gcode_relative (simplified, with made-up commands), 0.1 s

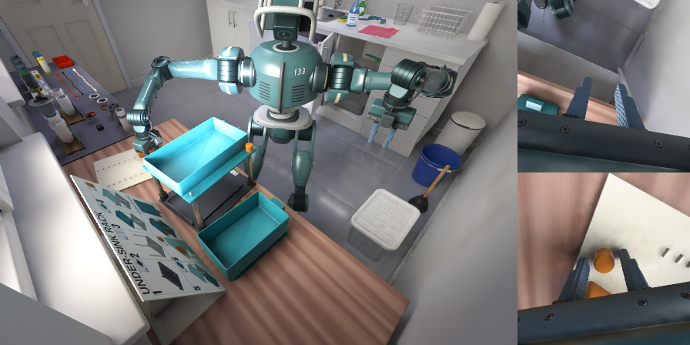R 310 -522 27, 0 0 -100, 98 -18 0, 42. L 359 330 278, -1 0 -100, 42 91 0, 33. Base. Camera 1009 68 742, -69 -12 -71, -17 98 0

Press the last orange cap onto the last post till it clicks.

T1 G91 G1 X0.0 Y-0.1 Z-0.4 A0.0 B0.0 C0.0 S14.1
